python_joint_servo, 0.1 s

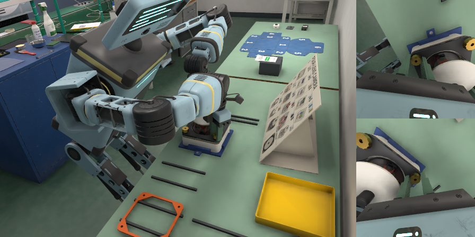R joints 133 25 -99 107 -81 82 -147, 465 -66 82, 0 1 -100, 74 -68 -1, 27. L joints 146 24 -108 129 103 -71 152, 351 69 82, 0 0 -100, 80 -60 0, 27. Torso joints 336. Base. Camera 668 -869 700, -33 77 -55, 93 35 -7
right.servo_j([2.322, 0.433, -1.730, 1.862, -1.421, 1.439, -2.565])
right.gripper.move(0.027)
left.servo_j([2.540, 0.421, -1.886, 2.247, 1.793, -1.236, 2.661])
left.gripper.move(0.027)
torso.move(0.336)
base.move(0.000, 0.000, 0.000)

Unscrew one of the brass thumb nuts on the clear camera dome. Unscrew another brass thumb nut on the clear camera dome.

right.servo_j([2.321, 0.449, -1.730, 1.847, -1.379, 1.419, -2.428])
right.gripper.move(0.037)
left.servo_j([2.547, 0.440, -1.886, 2.285, 1.744, -1.210, 2.519])
left.gripper.move(0.038)
